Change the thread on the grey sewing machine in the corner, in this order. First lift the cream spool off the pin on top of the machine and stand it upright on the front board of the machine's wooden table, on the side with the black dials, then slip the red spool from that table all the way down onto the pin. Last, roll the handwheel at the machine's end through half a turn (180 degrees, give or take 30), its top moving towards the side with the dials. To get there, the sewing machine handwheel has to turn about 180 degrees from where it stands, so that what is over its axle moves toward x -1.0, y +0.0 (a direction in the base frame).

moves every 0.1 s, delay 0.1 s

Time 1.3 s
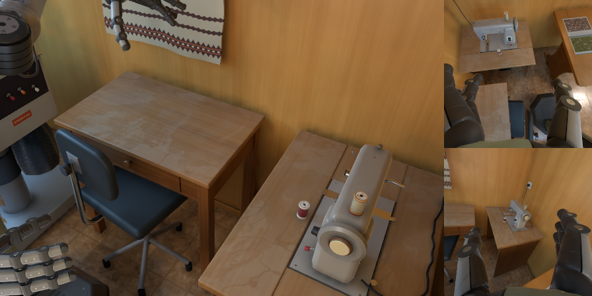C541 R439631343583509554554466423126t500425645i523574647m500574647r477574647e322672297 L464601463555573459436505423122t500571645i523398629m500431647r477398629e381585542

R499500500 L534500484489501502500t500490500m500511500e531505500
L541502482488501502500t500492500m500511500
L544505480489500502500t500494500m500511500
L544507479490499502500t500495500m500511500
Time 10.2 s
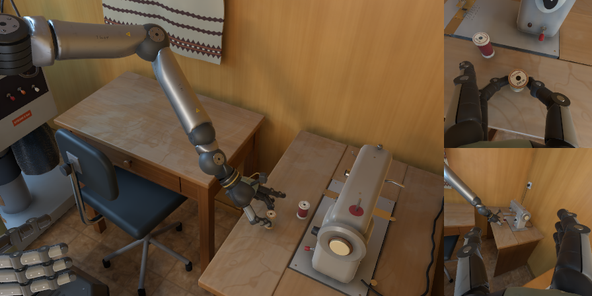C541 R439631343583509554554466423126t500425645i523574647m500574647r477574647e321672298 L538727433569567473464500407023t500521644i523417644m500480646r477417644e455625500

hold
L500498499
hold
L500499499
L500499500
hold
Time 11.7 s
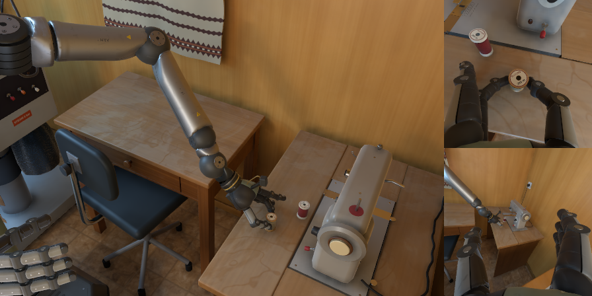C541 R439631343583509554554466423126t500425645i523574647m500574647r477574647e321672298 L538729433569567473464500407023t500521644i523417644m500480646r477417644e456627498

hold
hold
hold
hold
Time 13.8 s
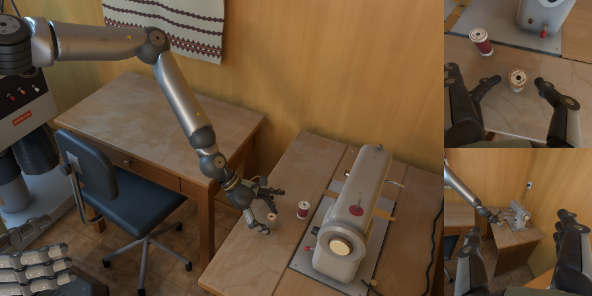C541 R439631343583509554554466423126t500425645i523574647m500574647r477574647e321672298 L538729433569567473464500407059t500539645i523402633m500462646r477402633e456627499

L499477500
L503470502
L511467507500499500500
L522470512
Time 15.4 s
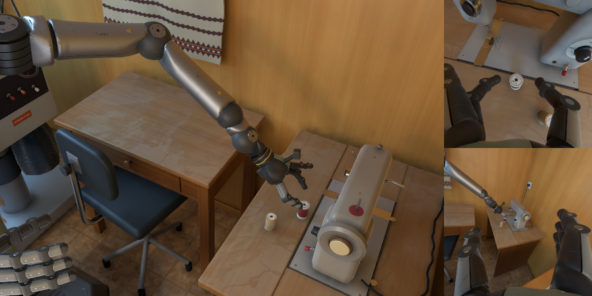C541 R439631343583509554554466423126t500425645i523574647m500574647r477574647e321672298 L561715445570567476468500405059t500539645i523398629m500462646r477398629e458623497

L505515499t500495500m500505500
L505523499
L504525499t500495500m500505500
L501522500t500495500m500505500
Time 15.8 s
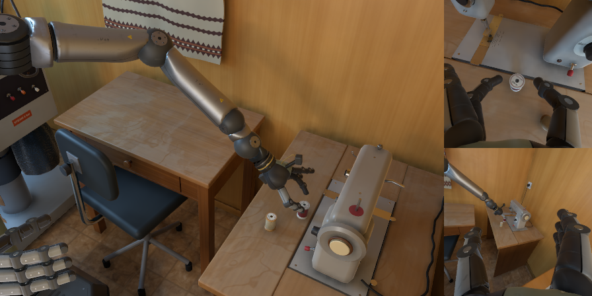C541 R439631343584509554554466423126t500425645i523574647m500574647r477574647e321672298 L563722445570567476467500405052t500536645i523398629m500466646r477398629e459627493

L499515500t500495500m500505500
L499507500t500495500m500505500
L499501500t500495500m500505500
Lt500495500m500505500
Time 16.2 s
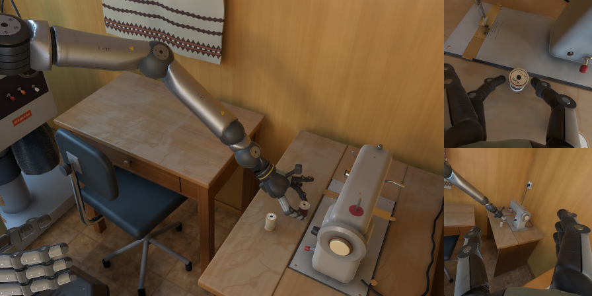C541 R439631343583509554554466423126t500425645i523574647m500574647r477574647e321672298 L564729445570567476467500405041t500531645i523398629m500472647r477398629e459632488

Lt500495500m500505500
Lt500495500m500505500
Lt500495500m500505500
Lt500495500m500505500
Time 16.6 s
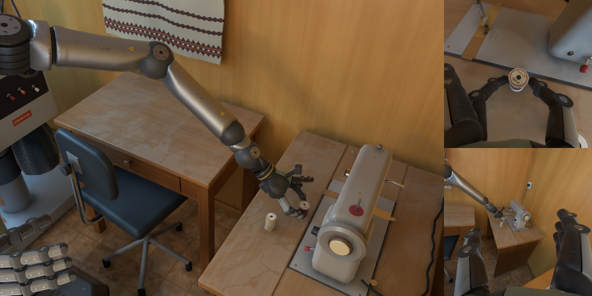C541 R439631343583509554554466423126t500425645i523574647m500574647r477574647e321672298 L564729444570567476468500405030t500525645i523398629m500477646r477398629e459632488

Lt500495500m500505500
Lt500498500m500502500
Lt500497499m500505498
Lt500493498i500503503m500511496r500503503
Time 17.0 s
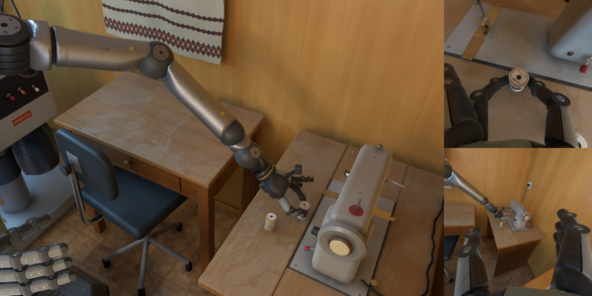C541 R439631343583509554554466423126t500425645i523574647m500574647r477574647e321672298 L564729444570567476468500405025t500522645i523398629m500480647r477398629e459632488

Lt500491496i500507506m500515494r500507506
Li500508506m500514495r500508506
Lt500490496i500507506m500514495r500507506
Lt500490497i500506505r500506505
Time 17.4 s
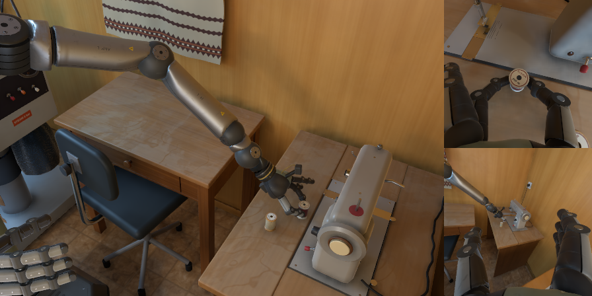C541 R439631343583509554554466423126t500425645i523574647m500574647r477574647e321672298 L564729445570567476468500405023t500522644i523405635m500481646r477405635e459632488

Li500507504r500507504
L499498500
L499492500
L499485500
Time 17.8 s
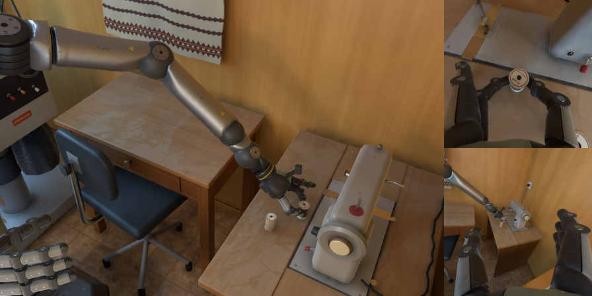C541 R439631343583509554554466423126t500425645i523574647m500574647r477574647e321672298 L564729444570567476467500405023t500521644i523415642m500481646r477415642e459632488

L499475499
L498467497
L498458493
L497454489
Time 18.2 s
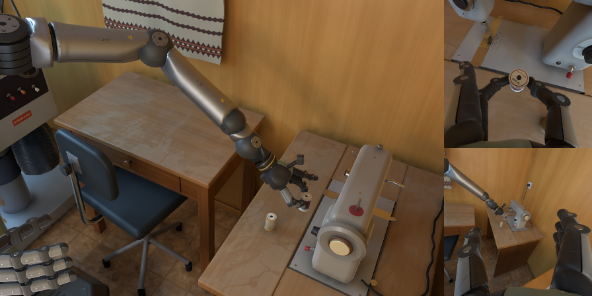C541 R439631343583509554554466423126t500425645i523574647m500574647r477574647e321672298 L563715443570567476468500405023t500521644i523417644m500481646r477417644e459623495

L497451486500501500500
L497450485e501476505
L497451484500501500500
L497450483500501500500
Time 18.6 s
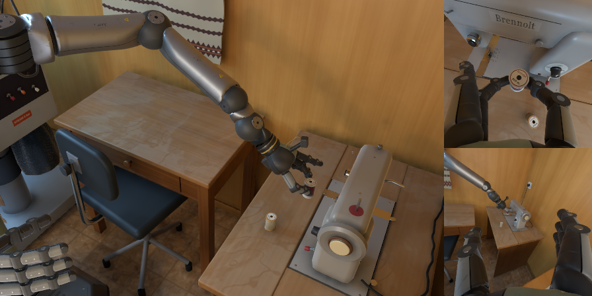C541 R439631343583509554554466423126t500425645i523574647m500574647r477574647e321672298 L562694437570567475466500406023t500521644i523417644m500481646r477417644e458613499

L497452485500501500500
L498452484500502500500
L501452480
L504456476
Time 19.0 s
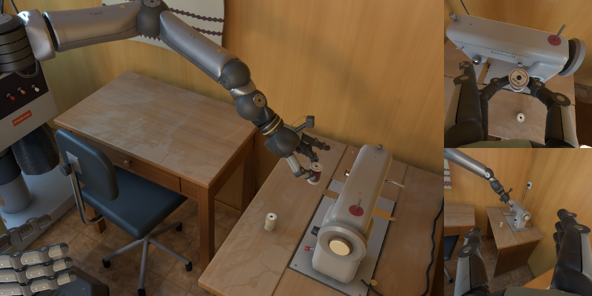C541 R439631343583509554554466423126t500425645i523574647m500574647r477574647e321672298 L562676431570566474465500406023t500521644i523417644m500481646r477417644e458608500

L510462470500501501500
L516469465
L522479462
L525486462500501500500
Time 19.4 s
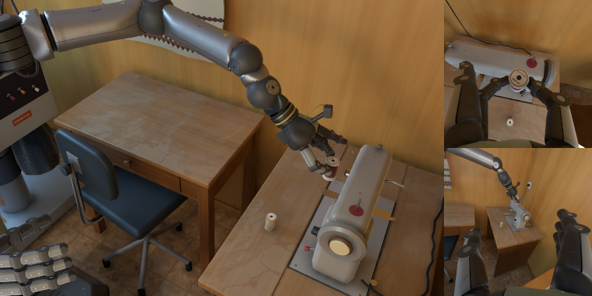C541 R439631343584509554554466423126t500425645i523574647m500574647r477574647e321672298 L568661417569567473464500407023t500521644i523417644m500481646r477417644e462602490

L524493467
L522497474500500499500
L517500484
L512501491
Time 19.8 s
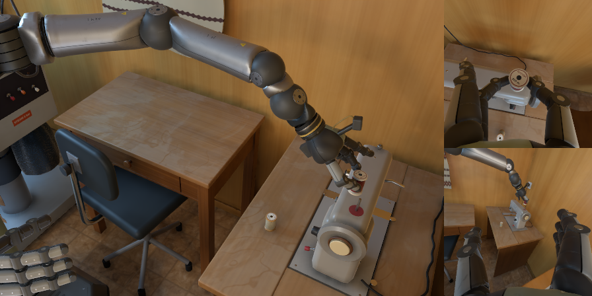C541 R439631343583509554554466423126t500425645i523574647m500574647r477574647e321672298 L579659403569567472463500407022t500521644i523417644m500481646r477417644e468601466

L505501496
L500499499
hold
hold
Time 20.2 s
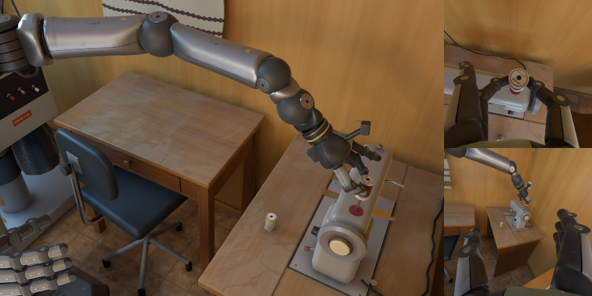C541 R439631343583509554554466423126t500425645i523574647m500574647r477574647e321672298 L581660402569567472463500407022t500521644i523417644m500481646r477417644e468602463

hold
hold
hold
L498499501
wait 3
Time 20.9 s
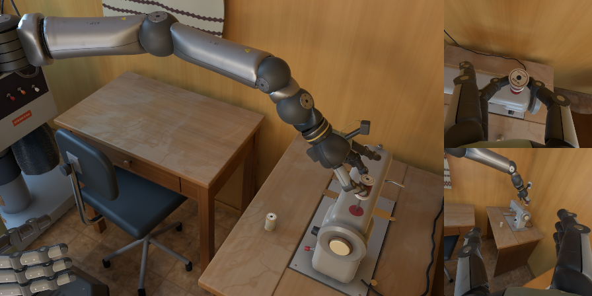C541 R439631343583509554554466423126t500425645i523574647m500574647r477574647e321672298 L581660402569567472463500407022t500521644i523417644m500481646r477417644e468602463

L498500500
L498501501
L498502501
L498503501
L498504501
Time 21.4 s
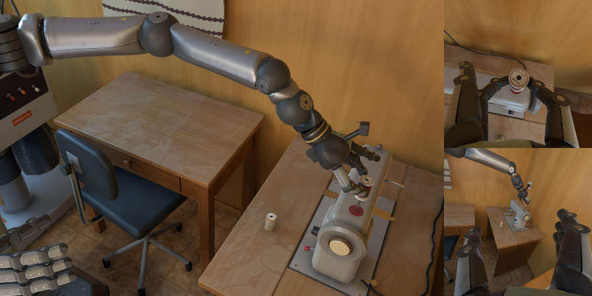C541 R439631343583509554554466423126t500425645i523574647m500574647r477574647e321672298 L581661402569567472463500407022t500521644i523417644m500481646r477417644e468602464

L498504501
L498505500
L498505500
L498504500
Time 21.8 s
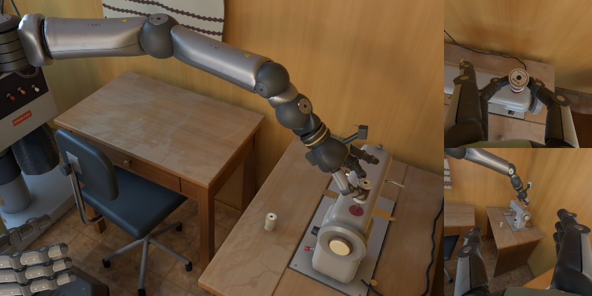C541 R439631343583509554554466423126t500425645i523574647m500574647r477574647e321672298 L581664402569567472463500407022t500521644i523417644m500481646r477417644e468604464

L499504501
L499504501
L498504500
L498504500
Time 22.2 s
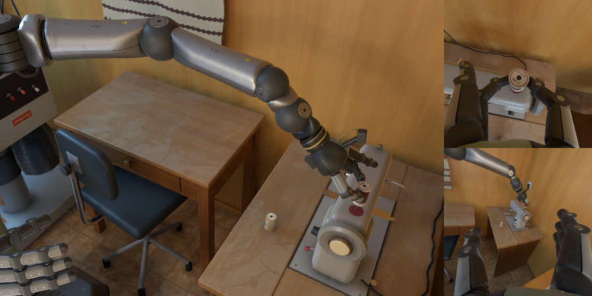C541 R439631343583509554554466423126t500425645i523574647m500574647r477574647e321672298 L581666402569567472463500407022t500521644i523417644m500481646r477417644e468605463

L498505501
L499505501
L499505500
L498504500
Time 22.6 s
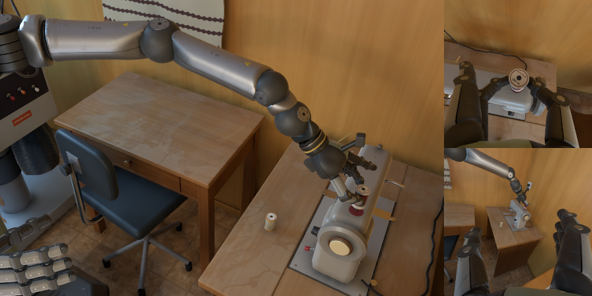C541 R439631343583509554554466423126t500425645i523574647m500574647r477574647e321672298 L581669402569567472463500407023t500521644i523417644m500481646r477417644e468606463

L498504501
L498504501
L498504500
L499504500
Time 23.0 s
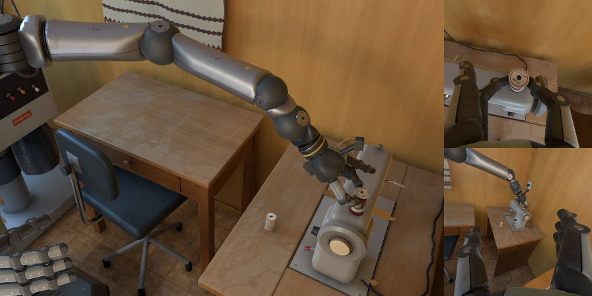C541 R439631343583509554554466423126t500425645i523574647m500574647r477574647e321672298 L581671402569567472463500407023t500521645i523417644m500481646r477417644e468608463

L499505501
L498505501
L498504501
L499504501
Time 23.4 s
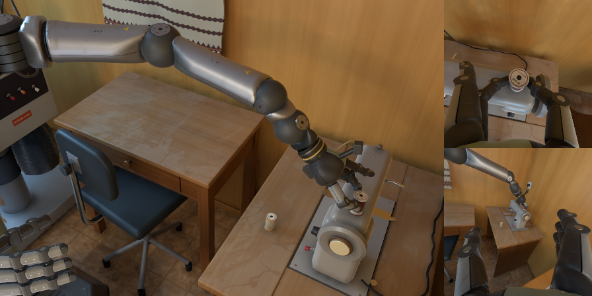C541 R439631343583509554554466423126t500425645i523574647m500574647r477574647e321672298 L581673402569567472463500407022t500521645i523417644m500481646r477417644e468609463

L499499500
L498498501
hold
hold
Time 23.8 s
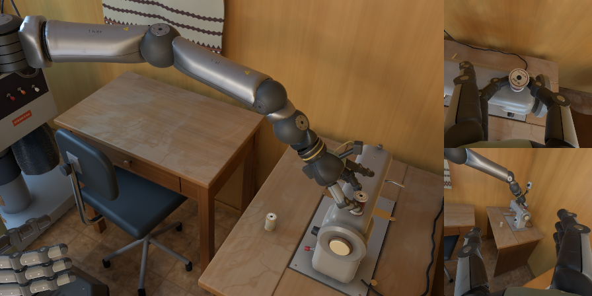C541 R439631343583509554554467423126t500425645i523574647m500574647r477574647e321672298 L581673402569567472463500407022t500521645i523417644m500481646r477417644e468609463

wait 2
Lt500506500i500497499m500497500r500497499
hold
Lm500497499
L499499500t500506500i500498498m500497500r500506503
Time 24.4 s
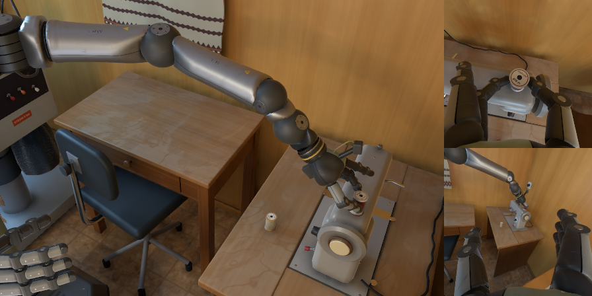C541 R439631343583509554554466423126t500425645i523574647m500574647r477574647e321672298 L581673402569567472463500407027t500525645i523416643m500480646r477416643e468609463

Lt500507500i500495497m500496500
Lt500507500i500494496m500494501
Li500494496r500506503
Li500496497m500494501r500507503
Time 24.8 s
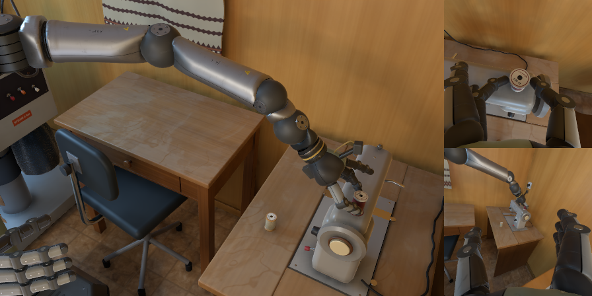C541 R439631343583509554554466423126t500425645i523574647m500574647r477574647e321672298 L581673402569567472463500407038t500531645i523411640m500476646r477421645e468609463

Li500495496m500495500
Li500494496m500495500r500507503
Li500494496r500507502
Li500495496r500506502
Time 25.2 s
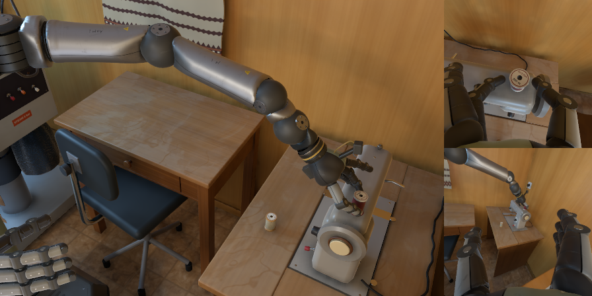C541 R439631343583509554554466423126t500425645i523574647m500574647r477574647e321672298 L581673402569567472463500407047t500534645i523404635m500469646r477428649e468609463

L498497500i500493494r500507502
L498492500i500495495r500507502
L499484500e500489497
L498474500r500505501e500484497
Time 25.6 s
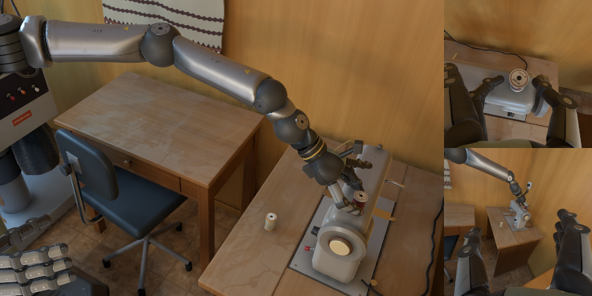C541 R439631343583509554554466423126t500425645i523574647m500574647r477574647e321672298 L581672402569567472463500407048t500534645i523399631m500468646r477435651e468608463

L497466497r500504500e500481495
L492470483e500485488
L487479465500501500500r500504500
L484491454r500505500
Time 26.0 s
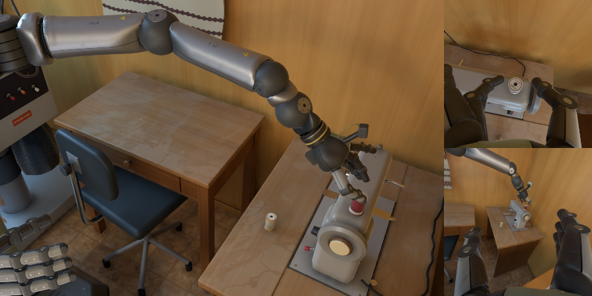C541 R439631343583509554554466423126t500425645i523574647m500574647r477574647e321672298 L579659397569567472463500407048t500534645i523397628m500468646r477442652e468600460

L483500450r500505500
L483506450501501500500r500505500
L484510451r500505500
L487519457r500505500
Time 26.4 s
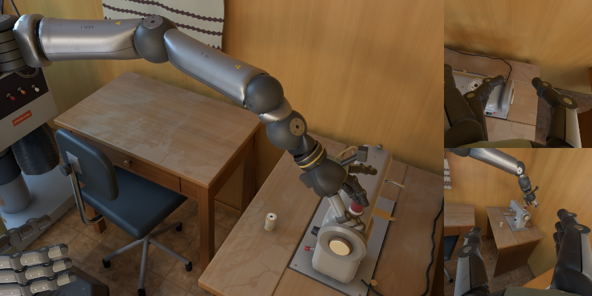C541 R439631343583509554554466423126t500425645i523574647m500574647r477574647e321672298 L573660378569567471461500408048t500534645i523397628m500468646r477447652e468600449

L492530464r500505499
L498539476500501500500r500505499
L501545486r500504499
L500540495r500505499
